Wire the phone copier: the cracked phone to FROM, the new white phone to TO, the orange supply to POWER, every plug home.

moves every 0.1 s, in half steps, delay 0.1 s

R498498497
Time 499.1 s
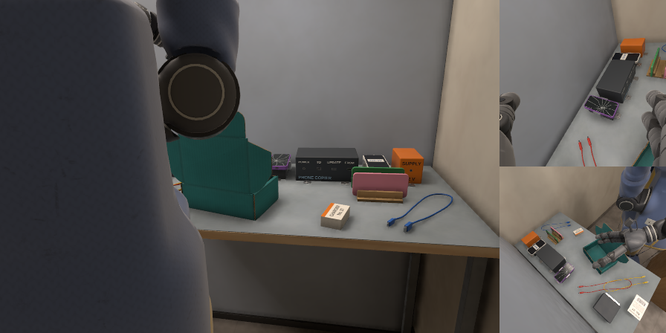C518 R477504510573550547528541413152t500408677i515590678m485590678e477379438

B497504504
B489514515
B479525529
B471535541
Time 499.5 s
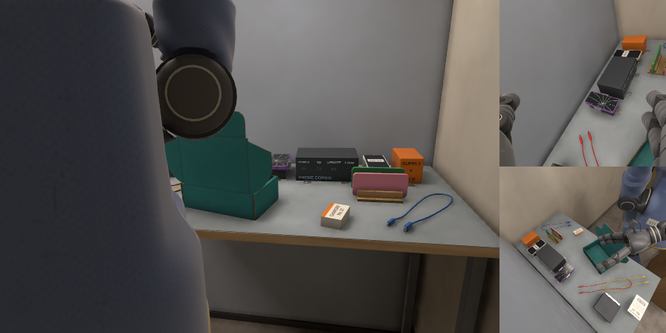C518 R467505507571550550531541414152t500408677i515590678m485590678e468379434

B467540547
B467540546
B471536541
B479526531
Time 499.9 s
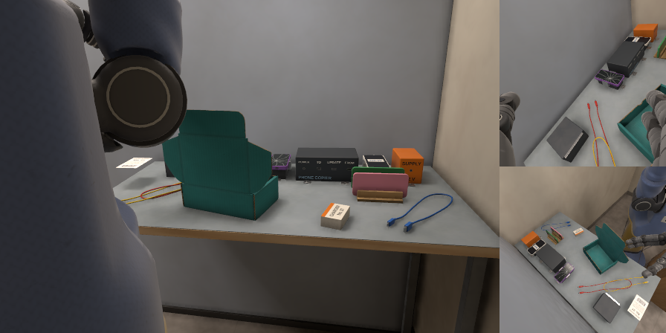C518 R435504496565549558542541419152t500408677i515590678m485590678e450379427

B488514517
R505500504
hold
hold
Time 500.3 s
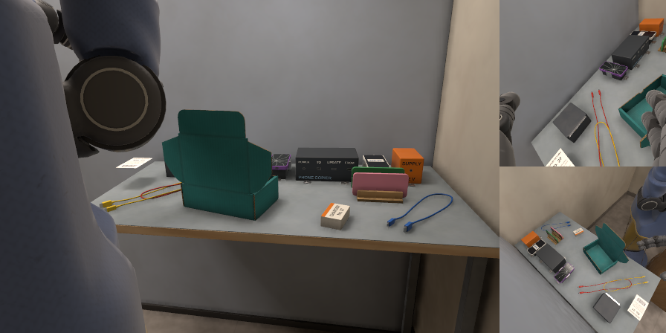C518 R426504493562550561545541420152t500408677i515590678m485590678e441379423

hold
hold
hold
hold
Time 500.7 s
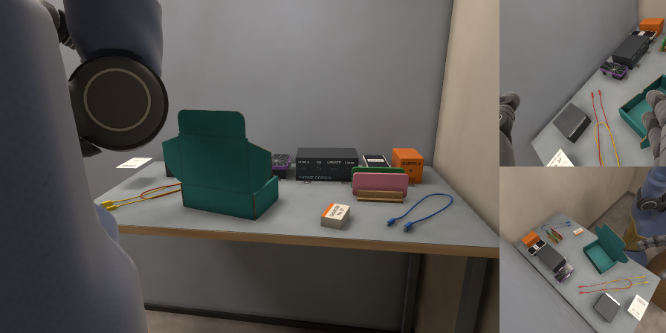C518 R426504492562550561545541421152t500408677i515590678m485590678e441379422

hold
hold
hold
hold
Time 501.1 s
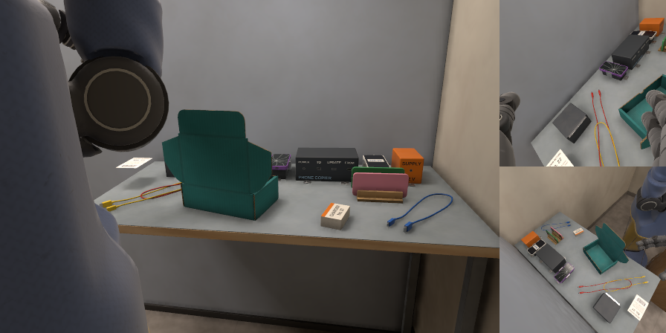C518 R426504493562550561545541421152t500408677i515590678m485590678e441379422

hold
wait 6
R498498497
R496500498
R496500498498500501500
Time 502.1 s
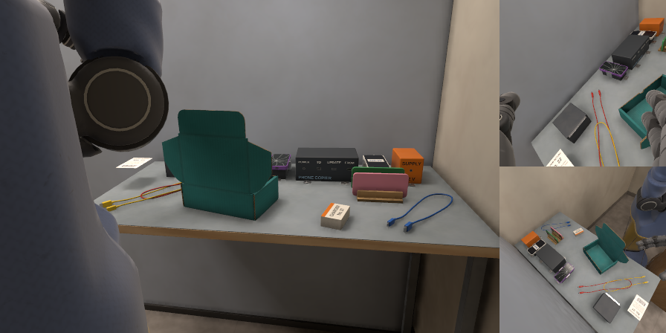C518 R426504493562550561545541421152t500408677i515590678m485590678e440379422

R495502499497498502500
R495504499497498502500
R493506497498498504500e515506521
R490508499496498505500e520508525
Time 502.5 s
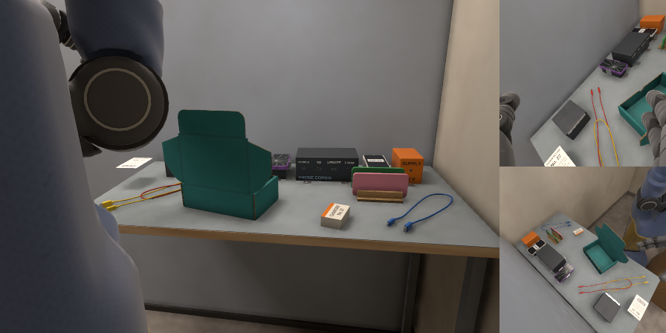C518 R425506493560552560545540420152t500408677i515590678m485590678e443380424

R490510499495498503500e520508525
R490512499495498503500e518510526
R488512500494496506500e523510526
R488512500494496506500e527508528
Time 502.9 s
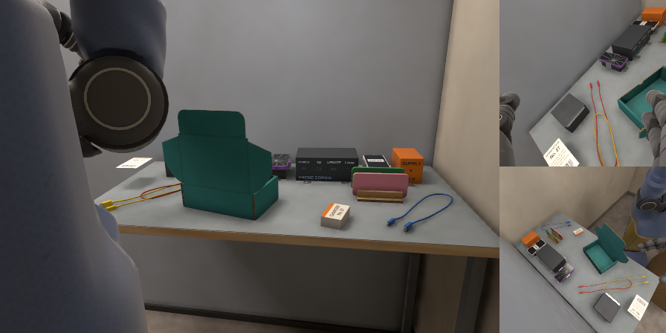C518 R423509493557557559545538419152t500408677i515590678m485590678e447381429

R487512498493496507500e528512530
R486514499493496507500e530514533
R484516500491496508500e532516537
R484518500491496508500e535518537
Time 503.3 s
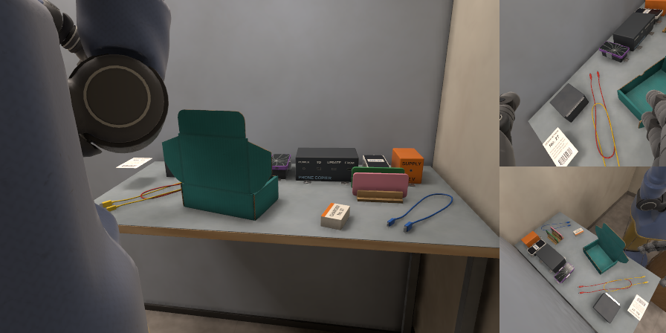C518 R420513494553563557546535418152t500408677i515590678m485590678e452384435

R484516500491496508500e536520536
R484516500489496509500e538522540
R481518500490496511500e541524540
R481518500490496511500e542526542
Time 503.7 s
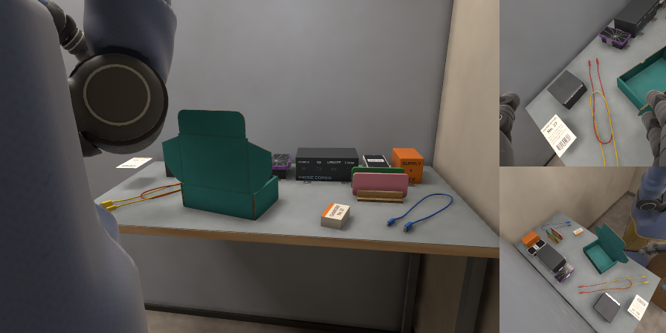C518 R417516494548570554546532417152t500408677i515590678m485590678e458387441

R481518500490496511500e545528543
R481516500488494512500e548530544
R481518500488494512500e550534544
R481518500488496512500e550536544
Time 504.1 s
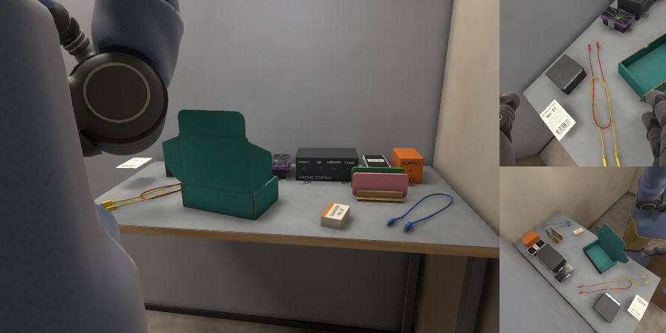C518 R412522495539578549547529416152t500408677i515590678m485590678e468394451

R482516502489496513500e552538543
R479516501488496515500e556540546
R481516500488496515500e558544544
R482514502488496515500e558548542
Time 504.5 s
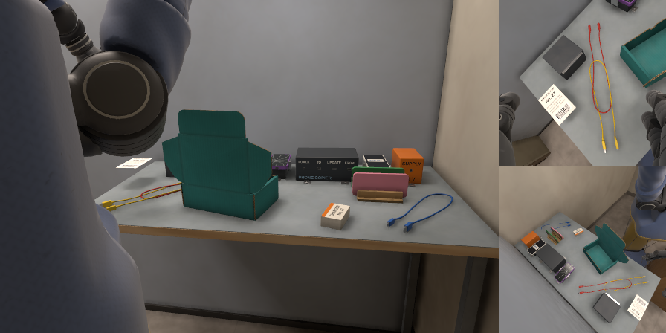C518 R409526495530585543546526415152t500408677i515590678m485590678e476399458

R483512503489496516500e562550540
R483512503489496516500e563554539
R486510504489496516500e562556537
R487510506489496516500e564560536
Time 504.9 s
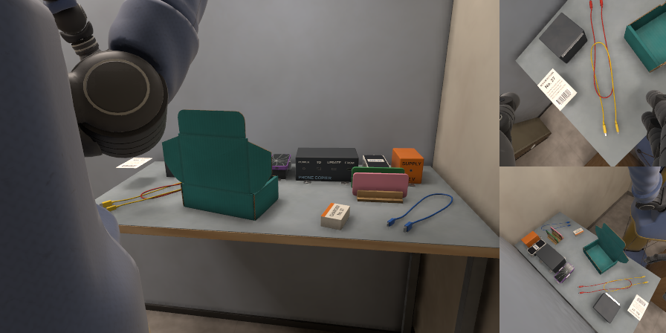C518 R405529496519591536546524414152t500408677i515590678m485590678e487409466

R487508506490498518500e565562533
R490508506490498518500e565564530
R493506507490498518500e566566528
R494506509490498518500e568570524
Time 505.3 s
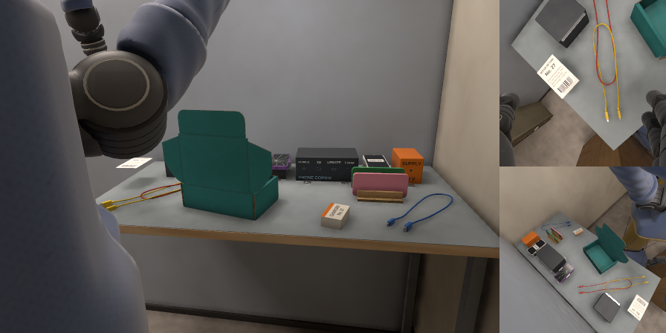C518 R403531498507596528544523413152t500408677i515590678m485590678e500421473

R496506512490498518500e568572519
R499502514491500520500e570574516
R502502515493500519500e569574514
R507502515493502519500e566574509
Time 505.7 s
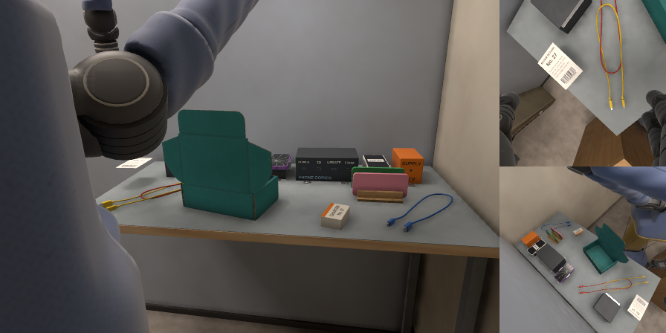C518 R402533501493598521542522412152t500408677i515590678m485590678e513435477

R508502516493502519500e568576503
R511500519493502519500e567578499
R514500519493502519500e568580496
R520500521494504518500e565576491
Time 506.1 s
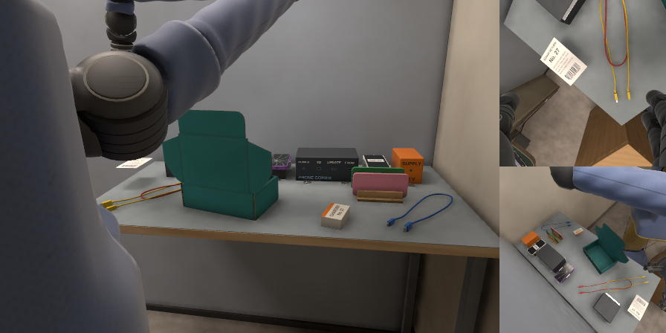C518 R405533506478597515537522410152t500408677i515590678m485590678e530454478

R522500521494506518500e568576484
R525500522495506519500e569580479
R531502523497506518500e566578474
R536502525496506516500e564574470
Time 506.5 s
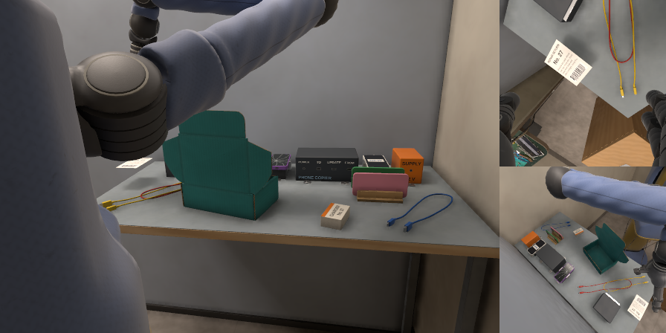C518 R409534511467594512531523408152t500408677i515590678m485590678e540466476

R539502525496508516500e562576467
R543500525498508515500e560570461
R548502525499508514500e560570456
R550502524499510514500e556568454
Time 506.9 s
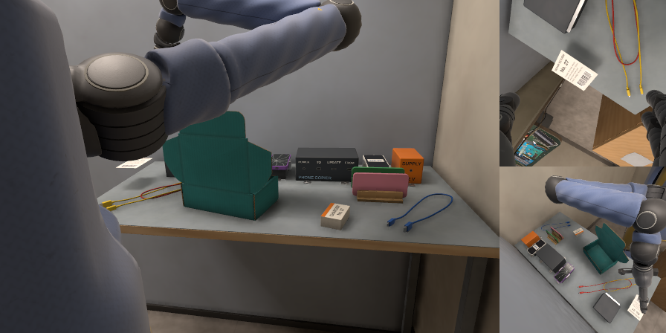C518 R419535517457589512523524406152t500408677i515590678m485590678e552480469

R554504523499510514500
R558504523499510514500
R562504521500512512500
R565506519502512511500
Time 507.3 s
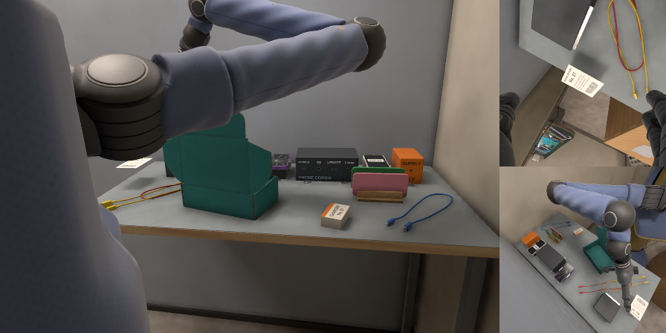C518 R433536524448584515512525404152t500408677i515590678m485590678e565495456

R568506519502512511500
R573504516502512511500
R574504513501512509500
R576506512502512508500
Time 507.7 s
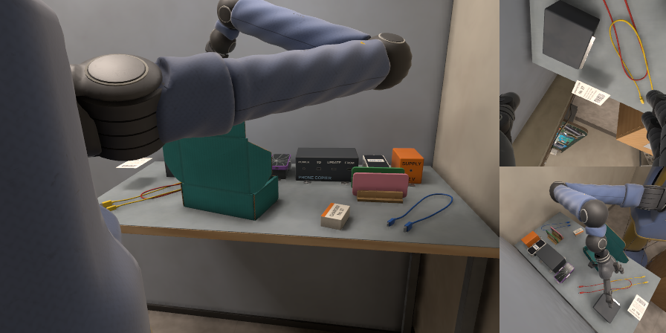C518 R447538528443580520502526404152t500408677i515590678m485590678e572503446

R576506510502514508500
R579506506503514505500
R581504502503514505500
R583504501503514505500
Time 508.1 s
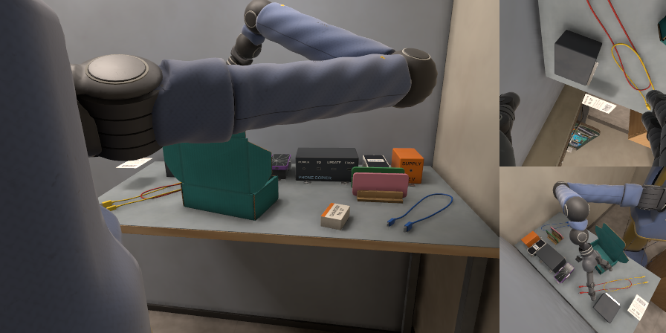C518 R466540530441576528490528404152t500408677i515590678m485590678e581513428

R583504498504514502500e526514421
R582504497504514502500e524506420
R592504493504514502500e525506414
R599502489504516502500e520512410
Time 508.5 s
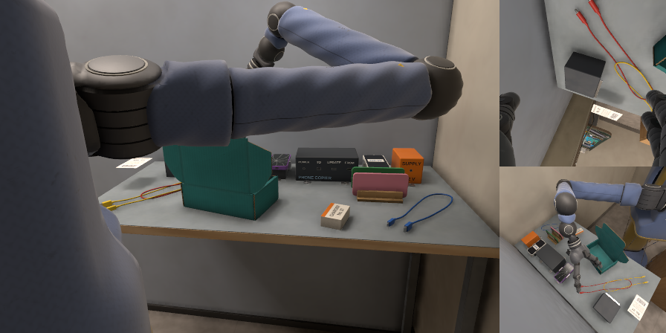C518 R481541531442574534482529406152t500408677i515590678m485590678e584515417

R588498486505514501500e517508420
R579500487504512500500e513502429
R578498485503512498500
R576496482503512498500
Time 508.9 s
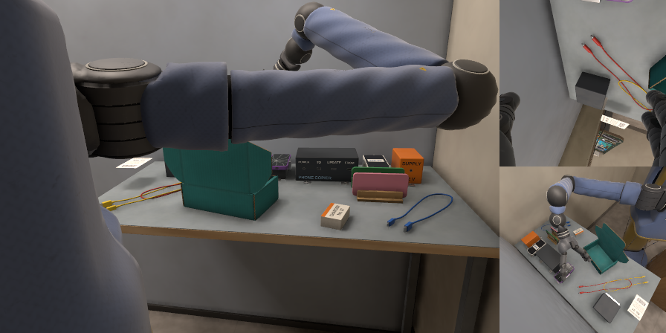C518 R501541529445572542472532409152t500408677i515590678m485590678e588517400

R575496480503514498500e506500433
R574494478503512498500e504494434
R570492476503510498500e502496438
R565492477503510498500e502496442
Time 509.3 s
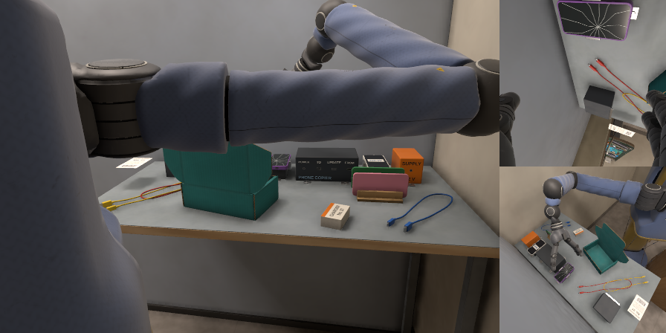C518 R520541524451572549464535413152t500408677i515590678m485590678e589517383

R563492476502512496500e501490443
R563492476502510496500e500488446
R558488476503510498500e498492447
R555488476503510498500e499492449
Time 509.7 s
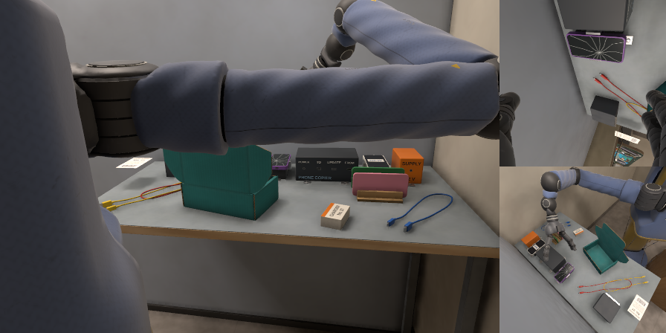C518 R532540520455571554459537417152t500408677i515590678m485590678e589515374

R553488475502508496500e498488454
R549488477502508496500e497488457
R545490477502508496500e496488458
R540488478502506496500
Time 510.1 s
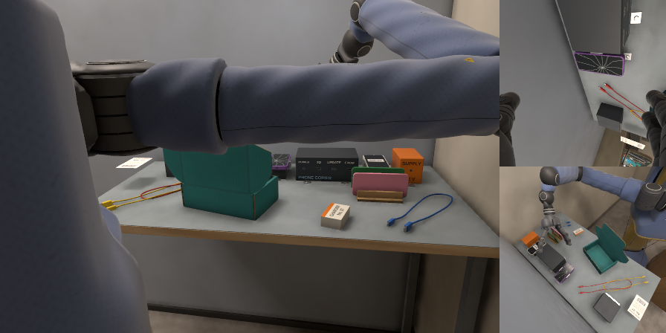C518 R545538514461571558454540421152t500408677i515590678m485590678e588512361

R539488479502506496500
R534490479501506495500
R531490481500506496500e496486474
R526490484501506497500e496488474
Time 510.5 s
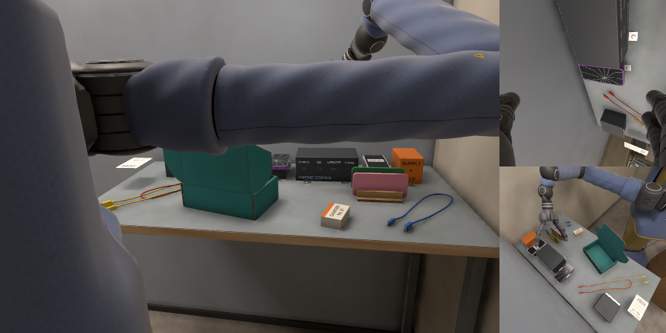C518 R553536510465571561452542423152t500408677i515590678m485590678e587511356

R524490485e496494479
R522488486502504499500e495490480
R517492490501504497500e498492482
R513492490
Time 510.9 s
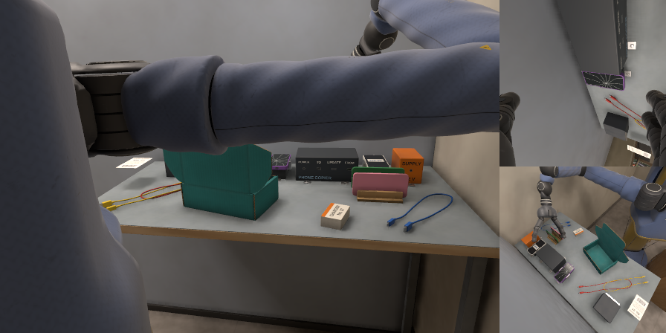C518 R559534507468571562450543425152t500408677i515590678m485590678e586509351

R509492492501502497500
R509494495
R504496495
hold
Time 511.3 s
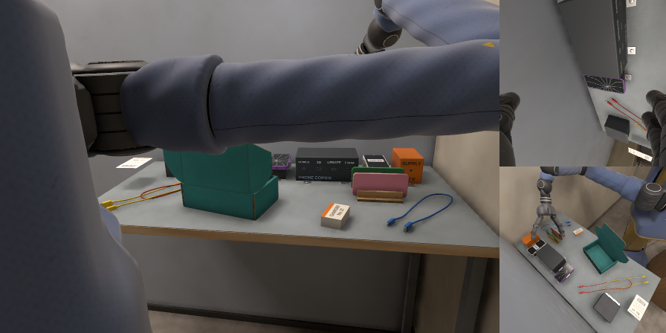C518 R561533506470572563450544426152t500408677i515590678m485590678e585508348

hold
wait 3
R496496500
R494494501
R496496500
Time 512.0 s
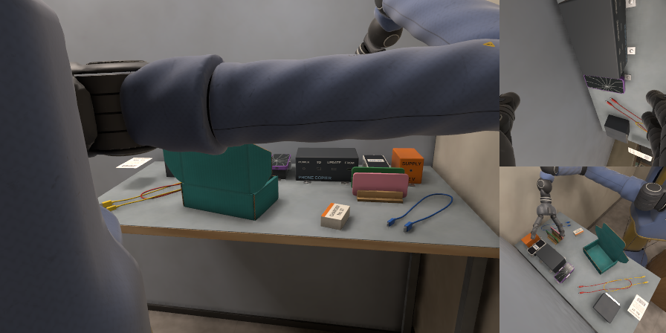C518 R561533506470572563450544426152t500408677i515590678m485590678e585508349

hold
hold
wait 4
Re501492497
hold
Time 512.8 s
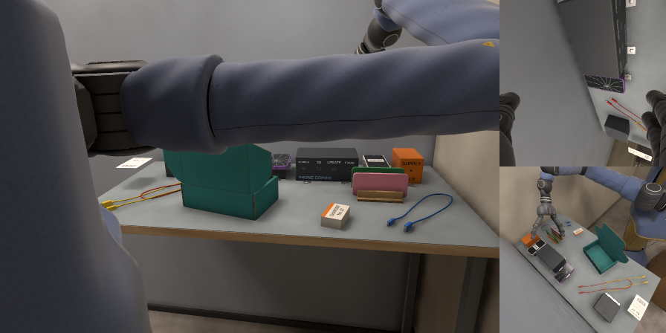C518 R561533506470572563450544426152t500408677i515590678m485590678e585507348

R497498499e500488496
Re500488496
Re500484496
Re500484496
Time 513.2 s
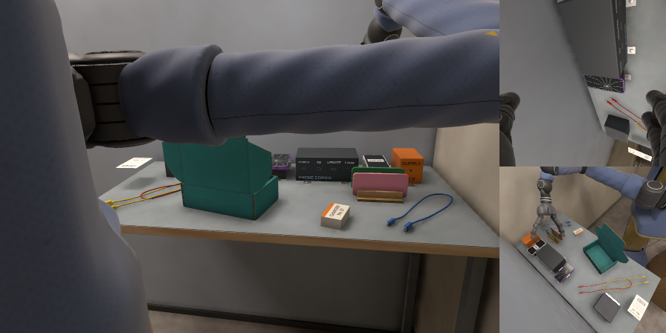C518 R561533506470572563450544426152t500408677i515590678m485590678e585504347

Re500482493
Re500482496
Re501480495
R497498499e500474493
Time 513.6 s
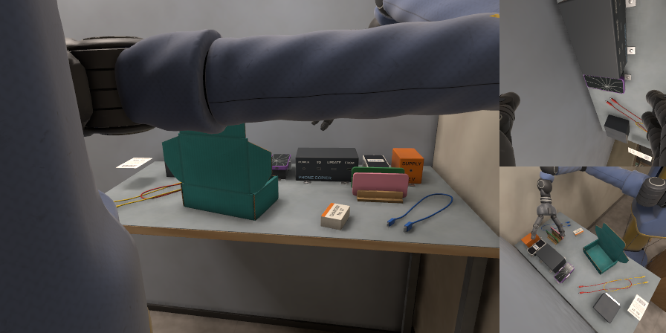C518 R561533506470572563450544426152t500408677i515590678m485590678e585500346

Re500474493
Re498476497
hold
Re500478496
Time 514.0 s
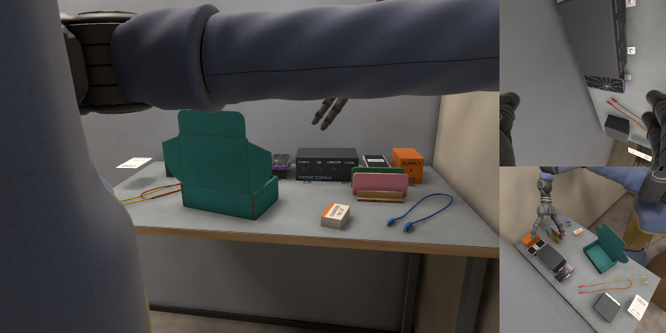C518 R561533506470572563450544426152t500408677i515590678m485590678e584495345

Re502492499
hold
Re500502504
hold
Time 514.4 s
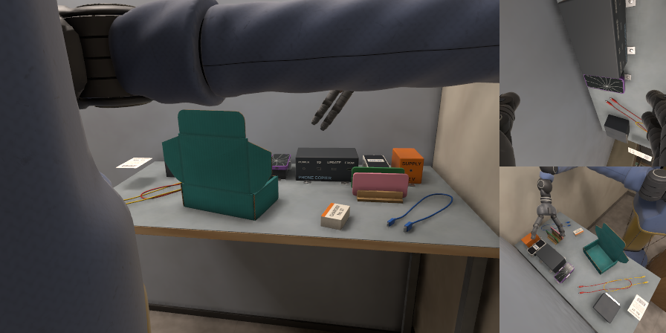C518 R561533506470572563450544426152t500408677i515590678m485590678e584493344

Re500488500
Re502488499
hold
Re499494503
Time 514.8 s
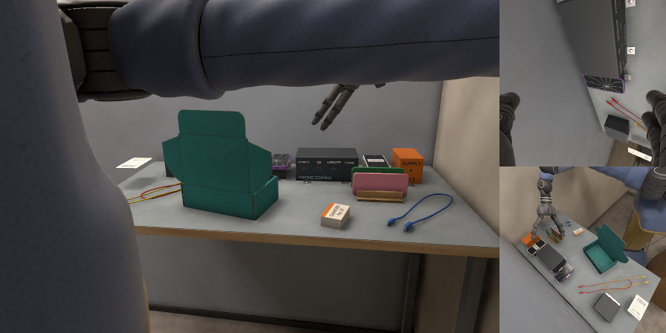C518 R561533506470572563450544426152t500408677i515590678m485590678e584491344

hold
hold
Re500488500
hold
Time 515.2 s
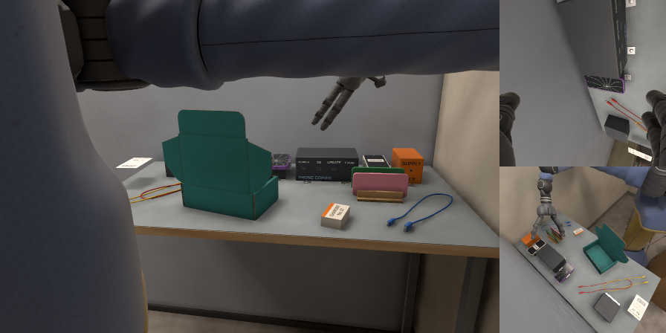C518 R561534506470572563450544426152t500408677i515590678m485590678e584491344

Re500486500
hold
Re499496503
hold
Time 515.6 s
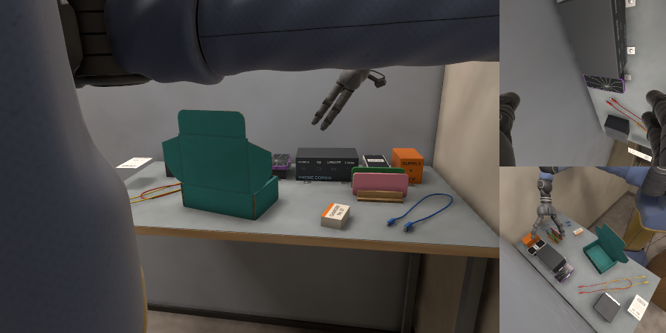C518 R561534506470572563450544426152t500408677i515590678m485590678e584488343

hold
hold
hold
hold
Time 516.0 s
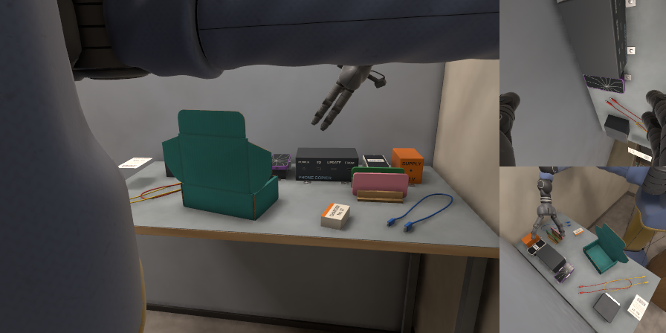C518 R561533506470572563450544426152t500408677i515590678m485590678e584488343

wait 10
R497496499
R497488499e502492503
R497478499e502482503
R498466501e500468504
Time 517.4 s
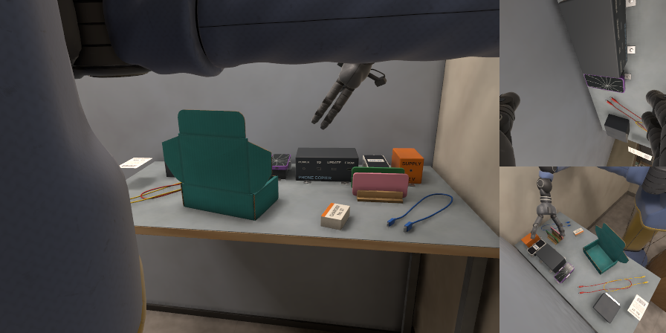C518 R561532506470572563450544426152t500408677i515590678m485590678e584487343

R498458501e500458504
R497448499e502450503
R497442499e502450503
R497448499e500458504
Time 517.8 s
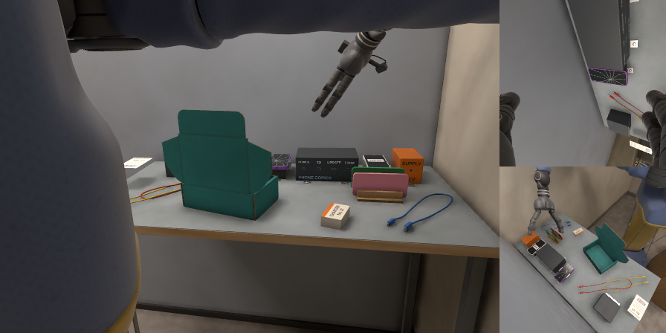C518 R561521506470572563450544426152t500408677i515590678m485590678e584475343

R497452499e500460504
R498452501e500456504
R498450501e500454504
R496452500e502454503
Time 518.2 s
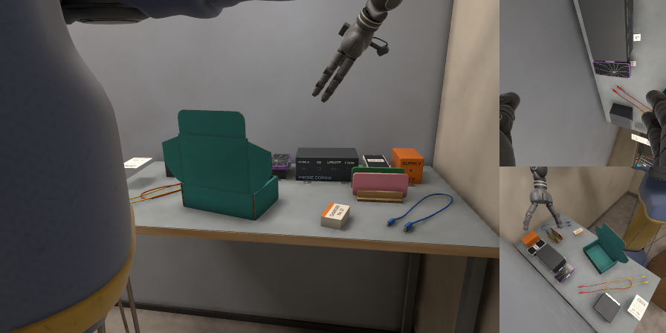C518 R561511506470572563450544426152t500408677i515590678m485590678e584466343

R496458500e502458503
R497458499e502460503
R497452499e502458503
R497450499e502456503
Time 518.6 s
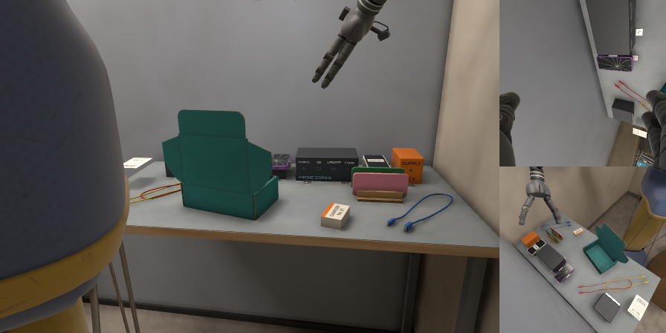C518 R561501506470572563450544426152t500408677i515590678m485590678e584456343

R497452499e500456504
R498454501e500454504
R498452501e500454504
R496454500e502456503
